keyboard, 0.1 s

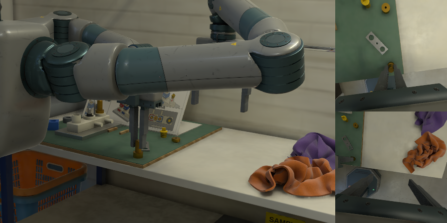R 143 275 1298, 0 100 0, 86 0 -51, 128. L -70 440 1461, 0 100 0, 86 0 -51, 18. Base. Camera 495, 1 23 97, 100 -4 0

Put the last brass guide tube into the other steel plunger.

L> r4 x18
